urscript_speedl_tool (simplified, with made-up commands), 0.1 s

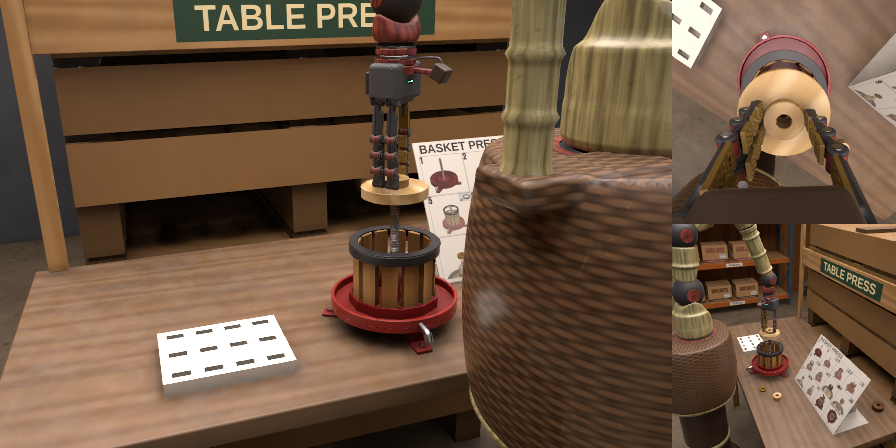R 93 253 1004, 0 100 0, 53 0 85, 47. Base. Camera 526, -1 32 95, 100 2 0

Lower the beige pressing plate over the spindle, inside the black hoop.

speedl(in_tool([-0.006, -0.003, 0.094, 0.00, 0.00, 0.00]), a=5)
rq_move(180)
set_base([0.000, 0.000, 0.00])
